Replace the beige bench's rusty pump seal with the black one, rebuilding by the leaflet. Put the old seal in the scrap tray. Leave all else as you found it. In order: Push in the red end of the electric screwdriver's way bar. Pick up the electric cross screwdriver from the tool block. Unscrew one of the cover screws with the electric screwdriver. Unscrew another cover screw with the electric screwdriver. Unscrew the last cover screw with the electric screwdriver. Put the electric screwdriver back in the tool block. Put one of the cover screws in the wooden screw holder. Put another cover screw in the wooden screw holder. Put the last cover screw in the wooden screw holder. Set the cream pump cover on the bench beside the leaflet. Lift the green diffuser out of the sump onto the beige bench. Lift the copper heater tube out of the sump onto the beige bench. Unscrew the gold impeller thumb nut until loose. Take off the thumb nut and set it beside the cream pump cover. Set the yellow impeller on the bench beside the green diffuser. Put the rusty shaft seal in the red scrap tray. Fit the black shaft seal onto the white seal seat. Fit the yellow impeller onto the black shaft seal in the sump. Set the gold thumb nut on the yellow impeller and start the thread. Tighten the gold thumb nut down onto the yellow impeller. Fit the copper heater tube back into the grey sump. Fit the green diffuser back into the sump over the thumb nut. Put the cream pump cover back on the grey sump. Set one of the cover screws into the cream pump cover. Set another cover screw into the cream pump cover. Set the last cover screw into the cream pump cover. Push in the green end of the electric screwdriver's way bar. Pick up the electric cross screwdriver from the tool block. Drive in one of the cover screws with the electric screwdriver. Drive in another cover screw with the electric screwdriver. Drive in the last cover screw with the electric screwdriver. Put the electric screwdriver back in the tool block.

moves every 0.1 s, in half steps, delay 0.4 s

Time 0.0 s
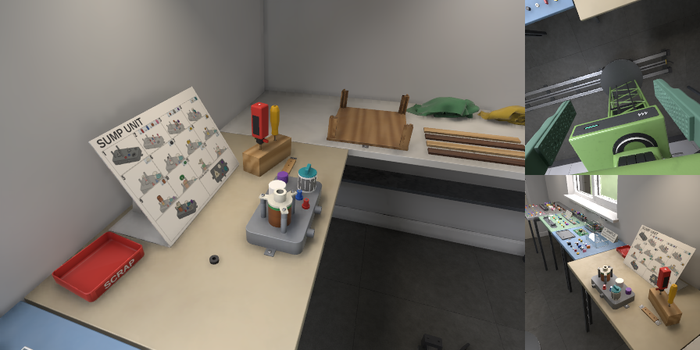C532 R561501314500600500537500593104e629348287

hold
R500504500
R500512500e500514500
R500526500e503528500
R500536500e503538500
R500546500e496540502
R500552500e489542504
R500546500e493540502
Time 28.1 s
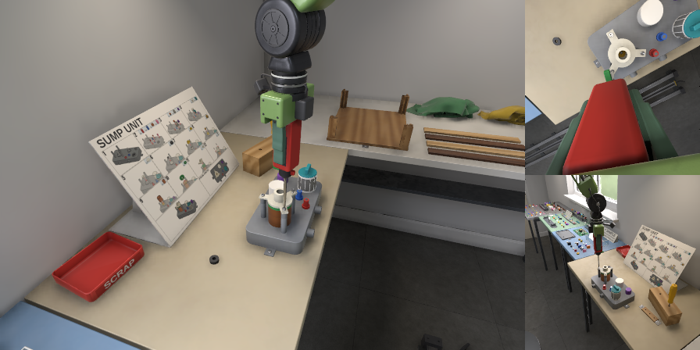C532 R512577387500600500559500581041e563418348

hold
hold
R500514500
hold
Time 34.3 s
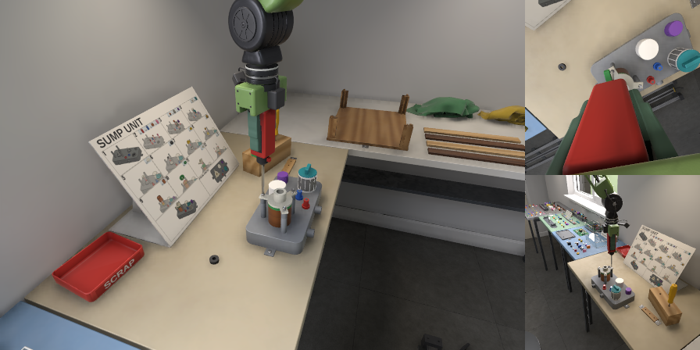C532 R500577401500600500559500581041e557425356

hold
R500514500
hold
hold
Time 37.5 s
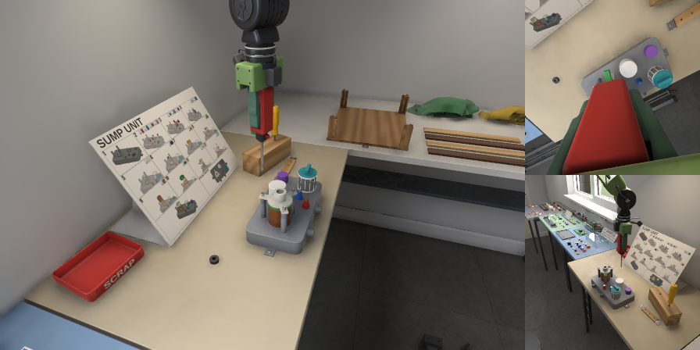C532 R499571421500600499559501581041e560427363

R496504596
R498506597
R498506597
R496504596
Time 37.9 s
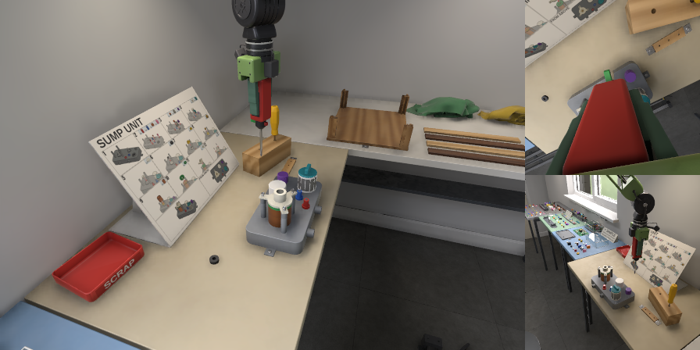C532 R498572443500600499559501581041e560435375

R496510590
R496518580
R498530549
R499536517
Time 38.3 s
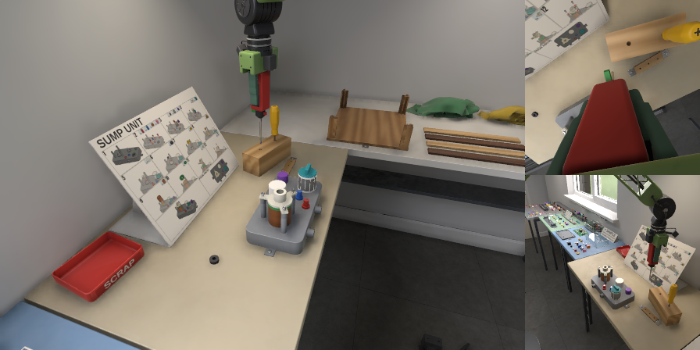C532 R497573465500600499559501581041e559446388

R500522500
hold
hold
hold
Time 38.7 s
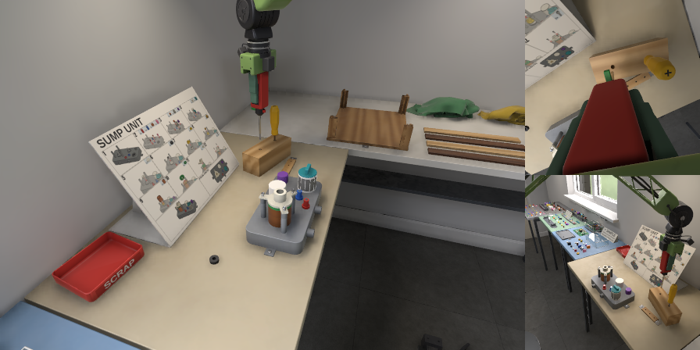C532 R497579479500600499559501581041e558457399

hold
hold
hold
R502516501
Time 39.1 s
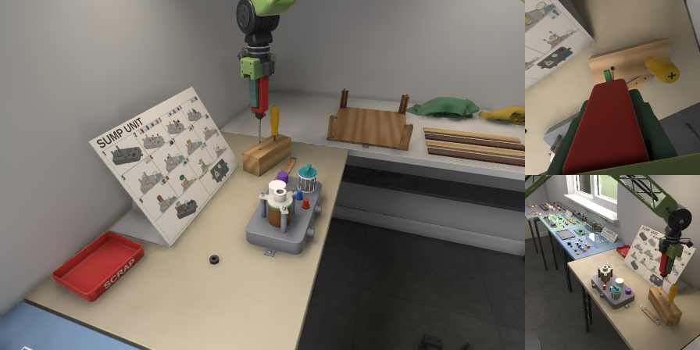C532 R497581479500600500559500581041e557458400

R500534503
R500536503
R500528500
R500524500
R499526502
R500524500
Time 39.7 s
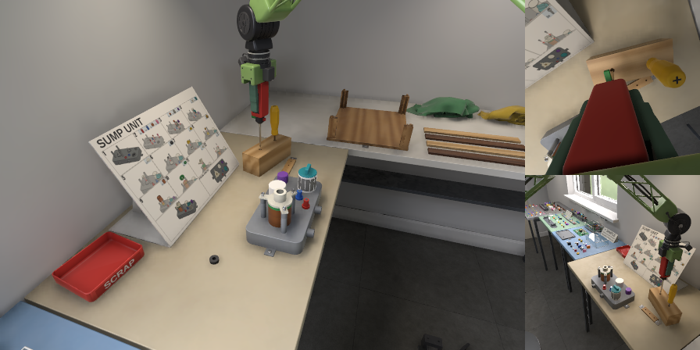C532 R497586479500600500559500581041e556460401

R501524498
R500534500
R500544500
R500538500
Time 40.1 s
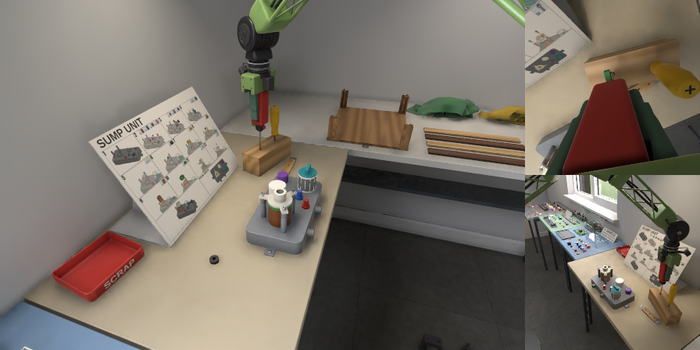C532 R497592479500600500559500581041e555464403

R501524498
R501510498
hold
hold
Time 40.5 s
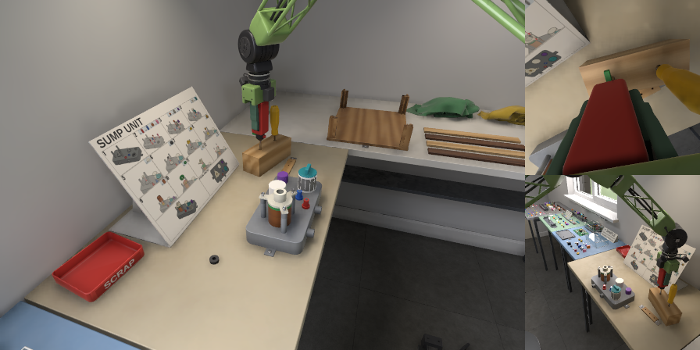C532 R497601479500600500559500581041e553468405

R500500500500500500520
hold
hold
hold
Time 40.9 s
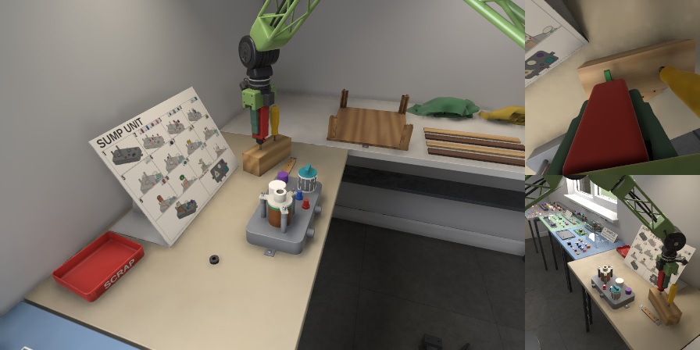C532 R497603479500600500559500581041e553469406

hold
hold
R500480500
R500460500
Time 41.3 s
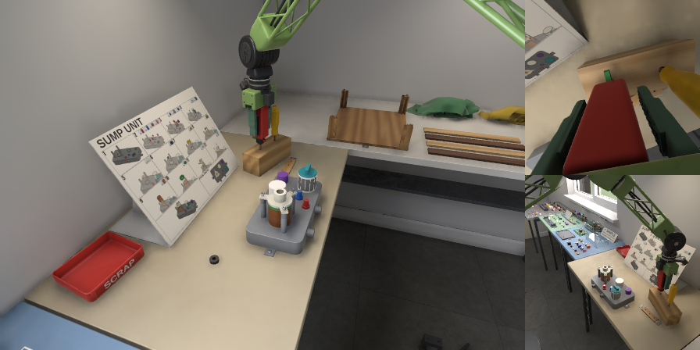C532 R497603479499600500559500581061e553469406

R501448498
R500444500
R500442500
R500442500
R500442500
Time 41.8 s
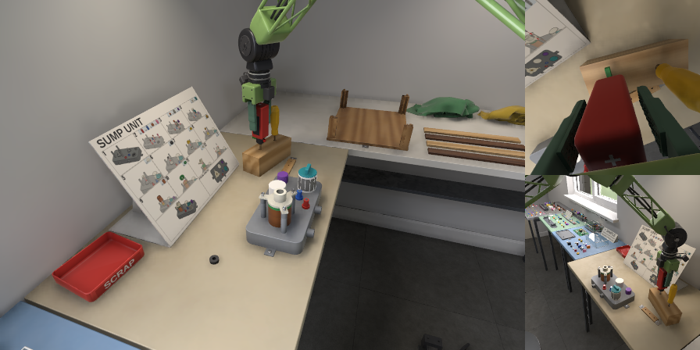C532 R497597479499600500559500581061e554467404

R501440498
R505438484
R510444465500496500460
R517478439500492500460
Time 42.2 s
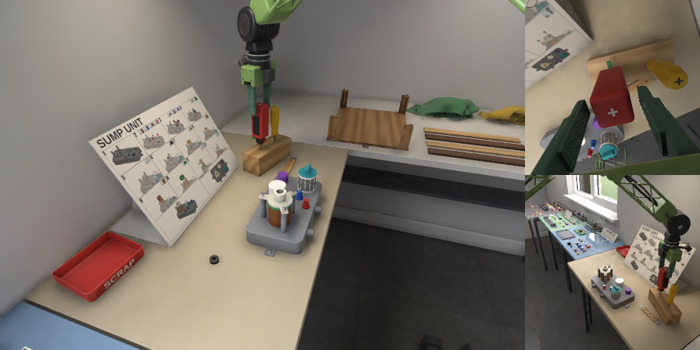C532 R497584479499600500559500581061e556461401

R521518420502490501460
R523538412500490503468
R524538410500490503500
R523540414500490503500
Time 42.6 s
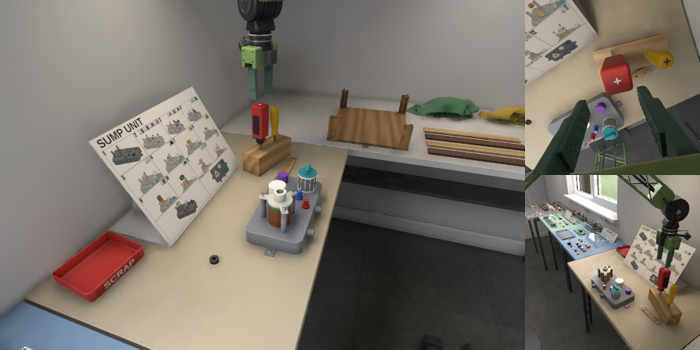C532 R498572473499600501557500582056e560452395

R523542412500490500500
R523540412500490500500
R523540412500490503500
R526540414500490503500
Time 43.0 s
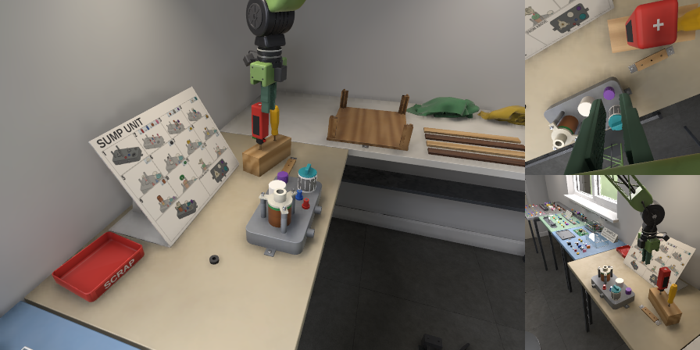C532 R504580454497600501551500586019e561442386

R525540413499490502500
R523540412500490500500
R523542414502490501500
R523542414500490503500
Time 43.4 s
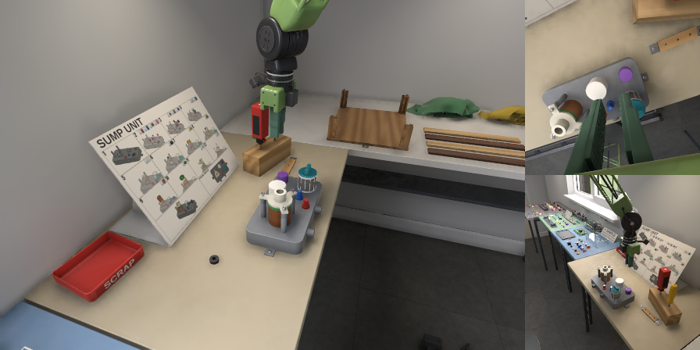C532 R509589434495600502544500590019e561437379

R520542422500490503500
R515542448500494500500
R506540476
R502526494
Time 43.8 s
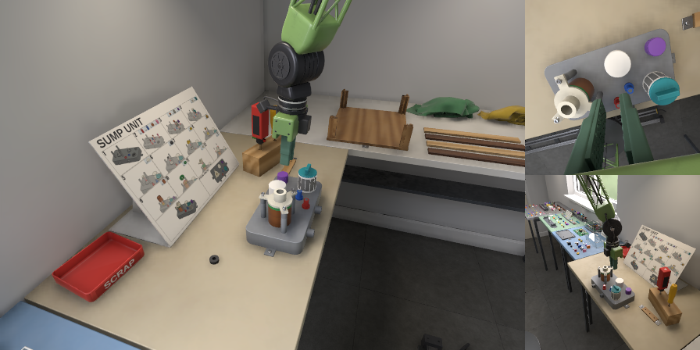C532 R514599415494600503537500593019e558435374

hold
hold
hold
hold
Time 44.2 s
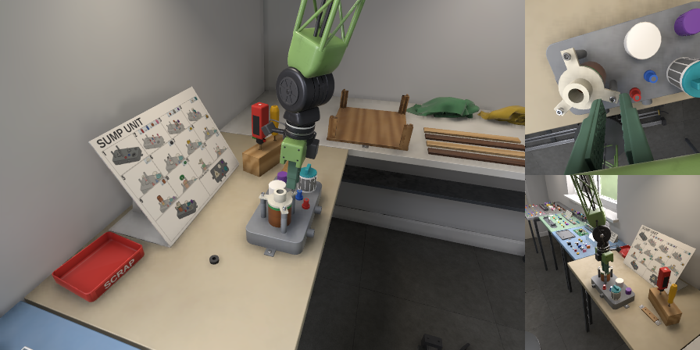C532 R517608405494600502534500594019e554437372

hold
hold
hold
R500510500
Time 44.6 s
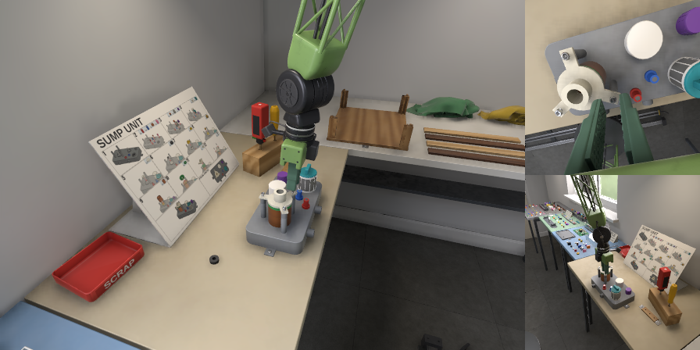C532 R517608405494600502534500594019e553438373

R499520502
R499522502
R500518500
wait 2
R500500500500498500481
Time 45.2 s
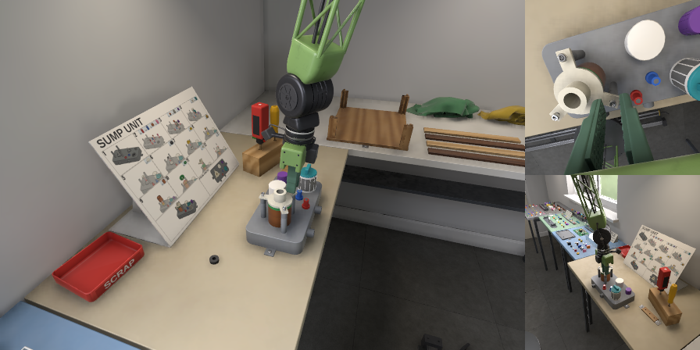C532 R517610405494600502534500594019e552439374

hold
hold
hold
hold
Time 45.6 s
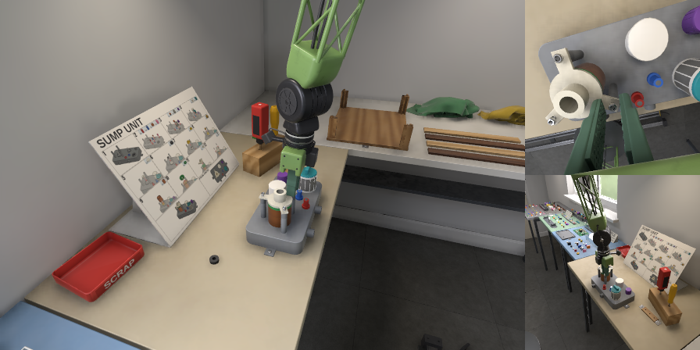C532 R517612405494600502533500594019e551441375

hold
hold
hold
R500476500
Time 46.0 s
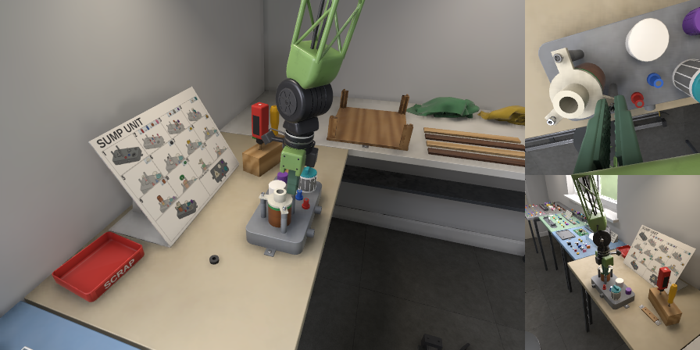C532 R517612405494600502533500594008e551441375

R500452503
R502438520500502500500
R504444546500506500500
R507474576500508500500
R506506596500508500500
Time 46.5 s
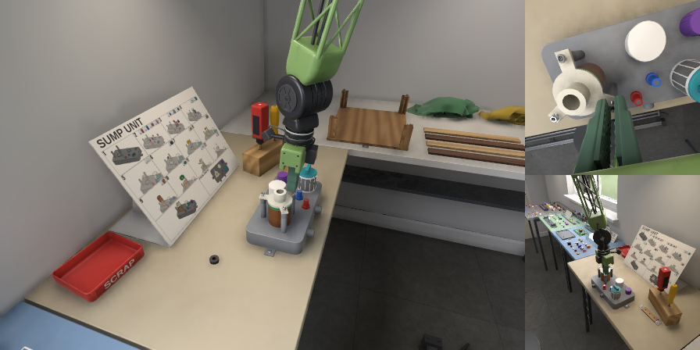C532 R517609405494600502533500594007e552440374

R505526605500510500500
R507528605502510501500
R507526605502510501500
R507528605500510500500
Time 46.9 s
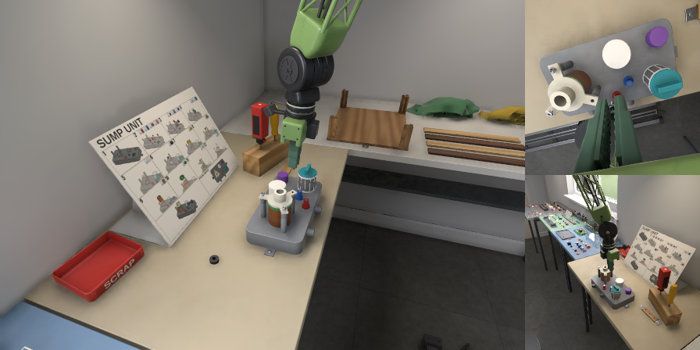C532 R518600418494600503537500593007e559434374

R509528603500510500500
R507526605503510500500
R507528605503508500500
R507528605502510501500
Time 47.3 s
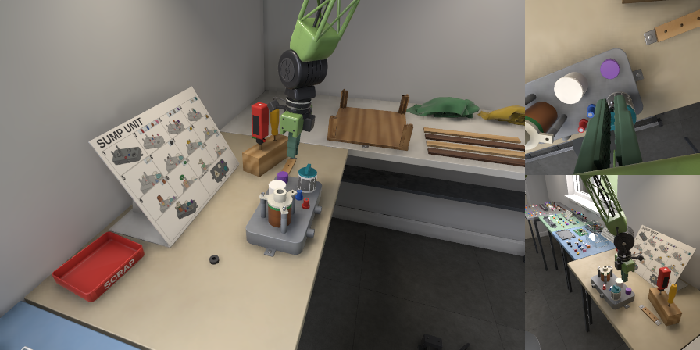C532 R519606442494600502544501590007e562444389

R506528603502510501500
R508534597502508501500
R506550578500508500500
R504562554
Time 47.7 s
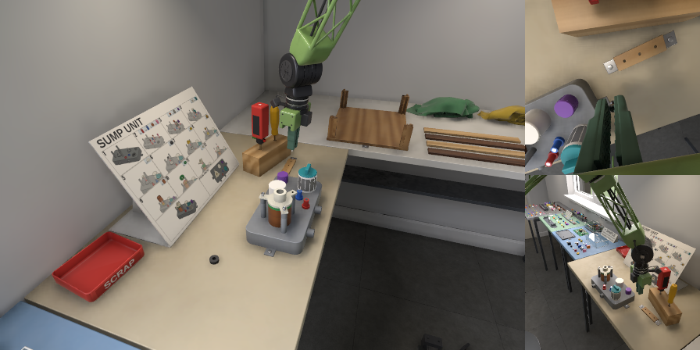C532 R521612465494600503550500586007e564456402

R499562527503502500500
R499550507
R500528500
hold
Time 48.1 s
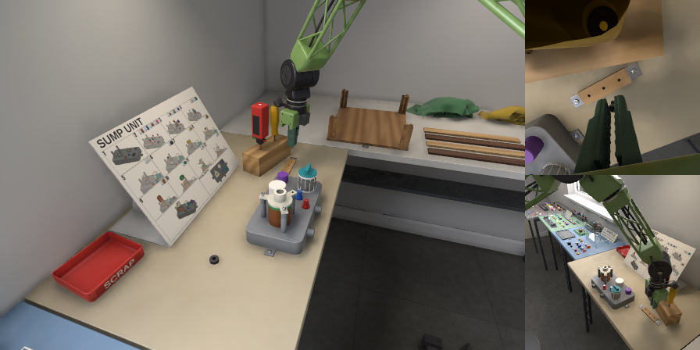C532 R523621484494600503556501583007e566470415

hold
hold
hold
hold
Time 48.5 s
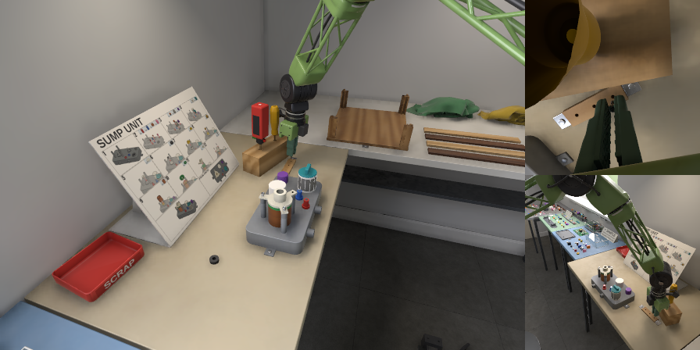C532 R523630486494600504556500583007e564479420

hold
R500512500502500501500
R498520499
R498520499502500501500
R500514500
R500512500
R500514500
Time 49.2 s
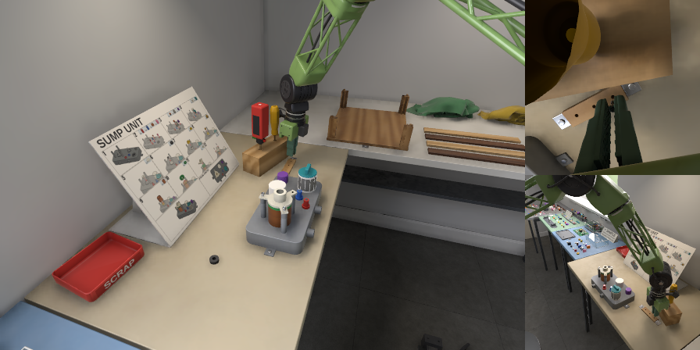C532 R523631486494600505556499583007e564479420

hold
hold
hold
hold
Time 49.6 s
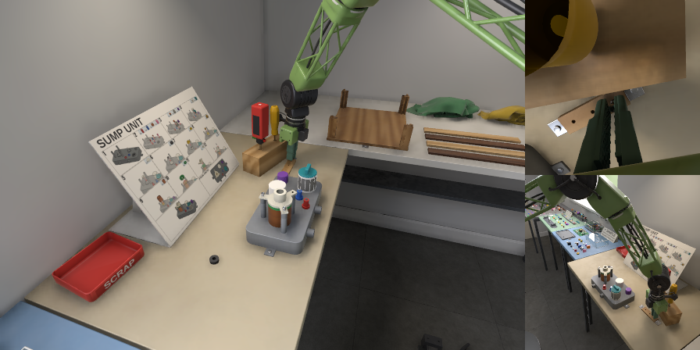C532 R522634486493600506556499583007e563481421

R500500500500500500511
hold
hold
hold
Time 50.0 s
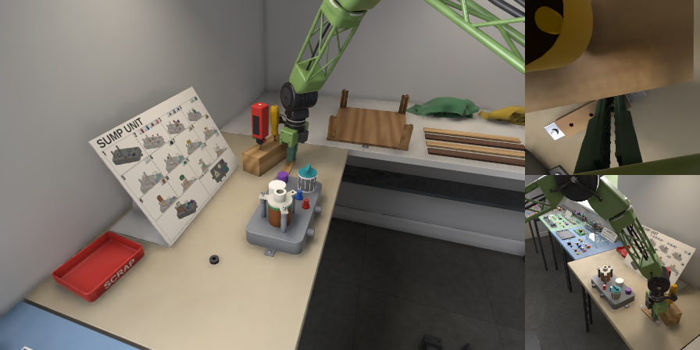C532 R523636486493600505556499583007e563482421

hold
hold
hold
hold
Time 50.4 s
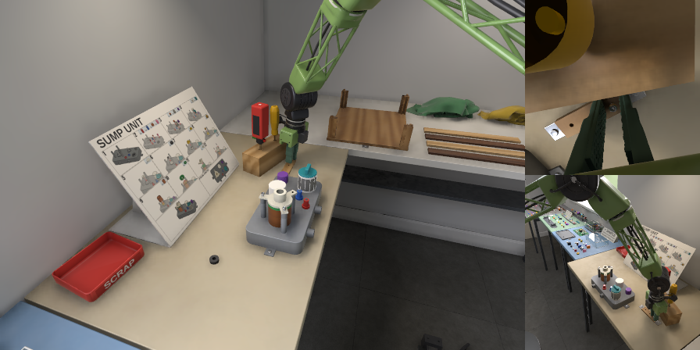C532 R522636486494600505556499583019e563482421

hold
R500478500
R498456493
R492446468500498500500
R484452442500496497500
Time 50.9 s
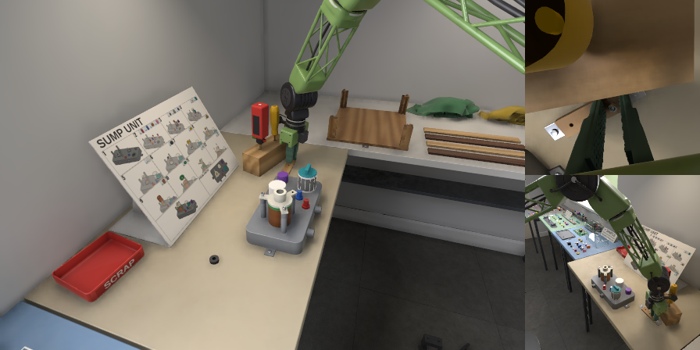C532 R523636486493600505556499583019e563482421

R477460422500492497500
R476468410497492498500
R474474406497492498500
R474476406498492496500
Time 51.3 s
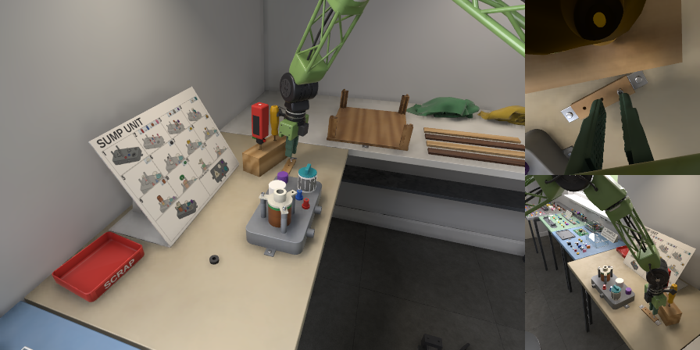C532 R521627482494600506555499583019e564475417

R474476404498492496500
R472474405497490498500
R474474406497490498500
R474474406498492499500
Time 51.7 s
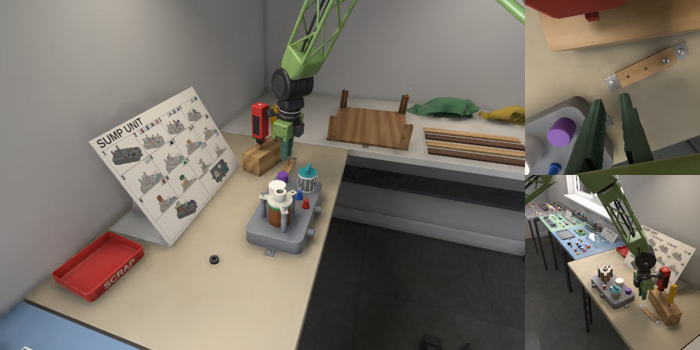C532 R516620462495600504550499587019e559464406

R474476404498492499500
R474476406497492498500
R474476406497492498500
R472474405497492498500
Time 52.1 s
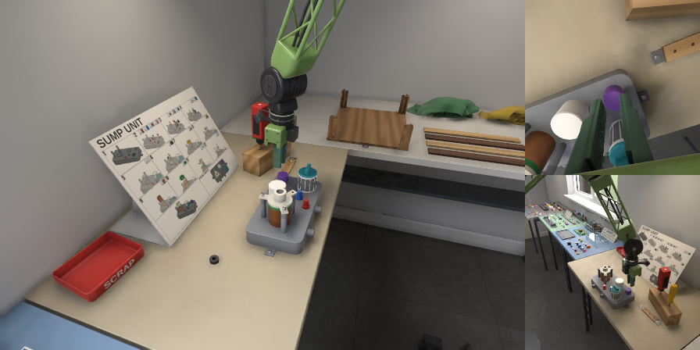C532 R510614440497600503544499590019e553455393

R474474404497492498500
R476480410497492498500
R483498437498494499500
R489514466498496499500
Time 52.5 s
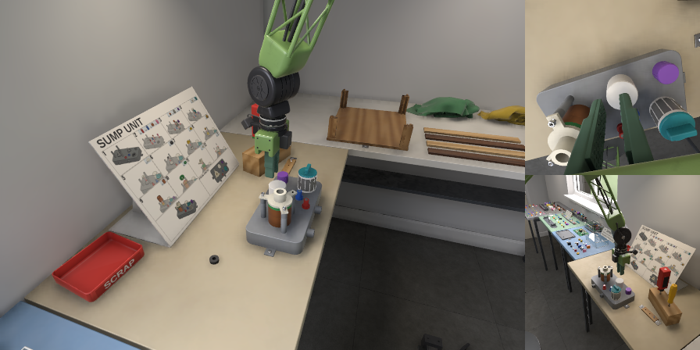C532 R504609419498600502538499592019e548447379

R495514486
hold
hold
hold
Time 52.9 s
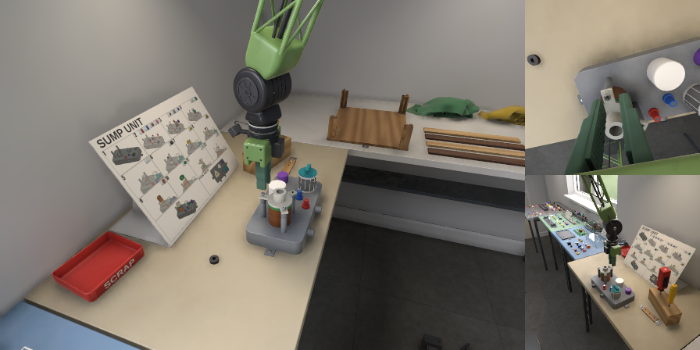C532 R499606402500600501533499594019e544441368

R500502500
hold
hold
R500510500
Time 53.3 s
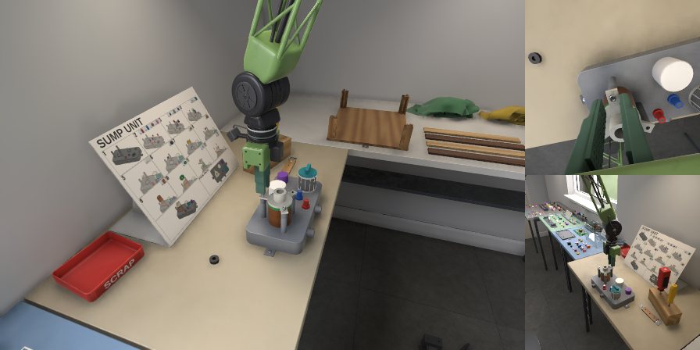C532 R499607402500600500533500594019e542442367

R500520500
R499522502
R500516500
R500508500
hold
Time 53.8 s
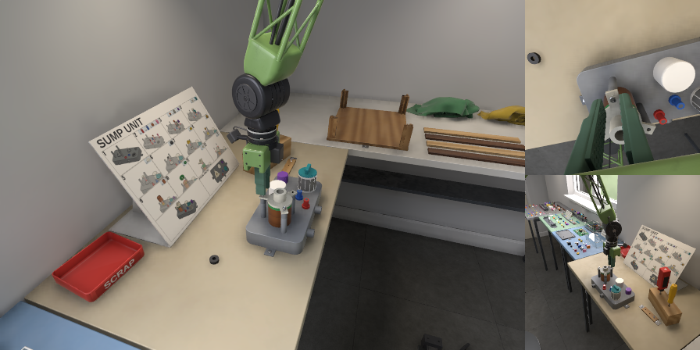C532 R499609401500600500533500594019e542443368

hold
R500500500500500500481
hold
hold
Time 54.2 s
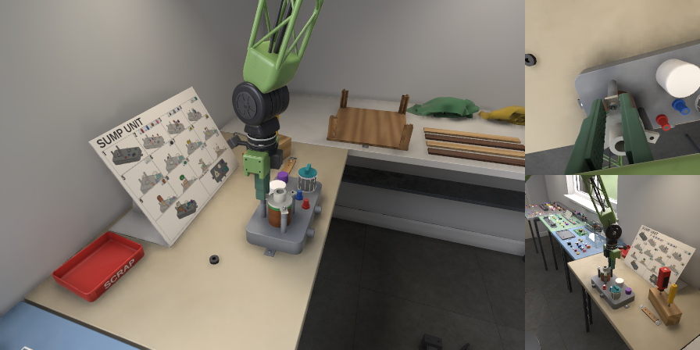C532 R499612402500600500533500594019e540446369

hold
hold
hold
hold
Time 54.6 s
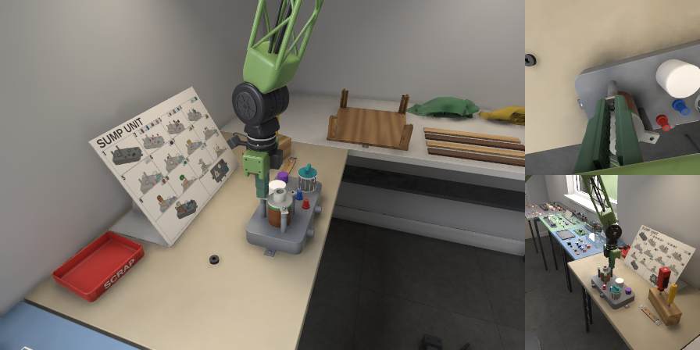C532 R499612402500600500533500594008e540446369

hold
R502476501
R504458508
R512466540
R520492576
R525512595
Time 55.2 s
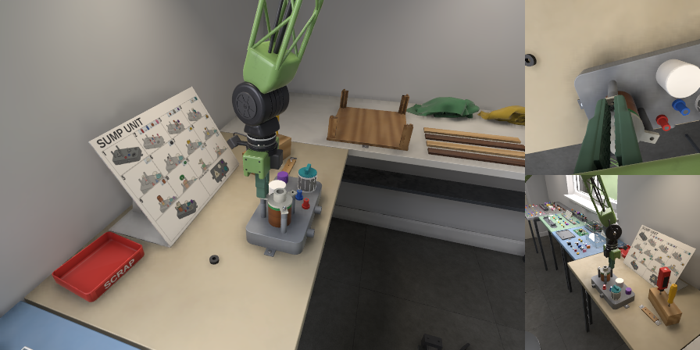C532 R499612402500600500533500594008e540446369

R528522598
R528528600
R527526602
R528524600
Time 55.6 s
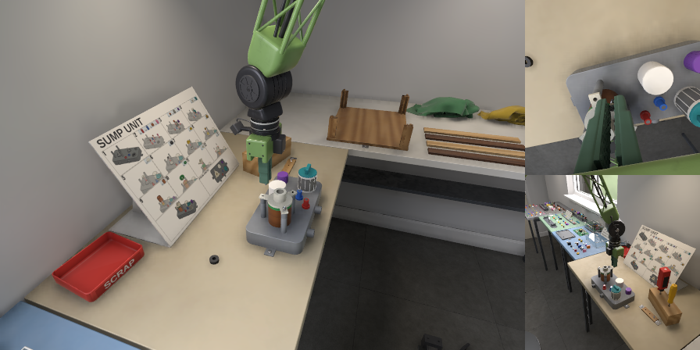C532 R501606411500600500533500594008e546443372

R527526599
R528528600
R528526600
R528526600
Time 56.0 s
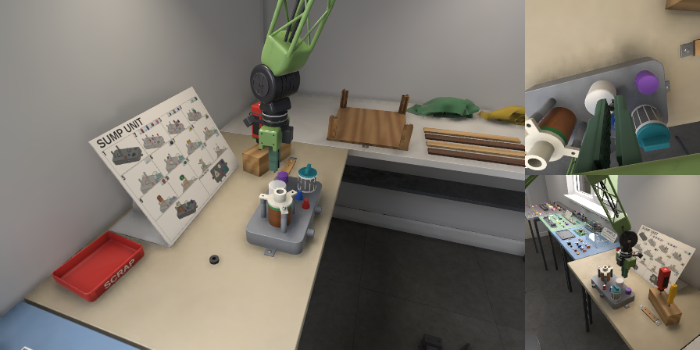C532 R508611433500600499533501594008e551451387

R527528599
R525532595
R523536584
R515542552
